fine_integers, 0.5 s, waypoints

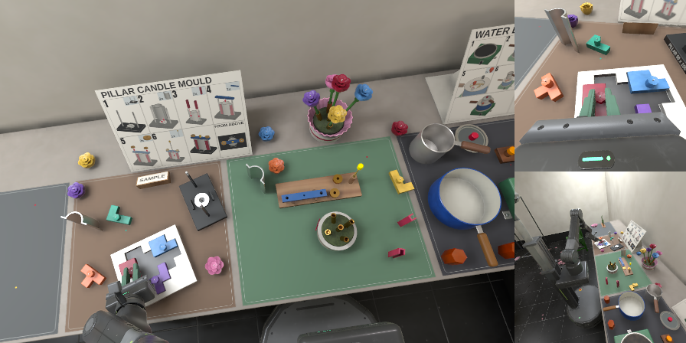R 395 563 841, 74 24 -63, 31 -95 0, 17. Base. Camera 276 182 1775, 36 -1 -93, -14 -99 -4
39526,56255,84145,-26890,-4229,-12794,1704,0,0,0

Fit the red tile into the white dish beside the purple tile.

39507,56219,84095,-26929,-4230,-12756,3204,-38,22,0
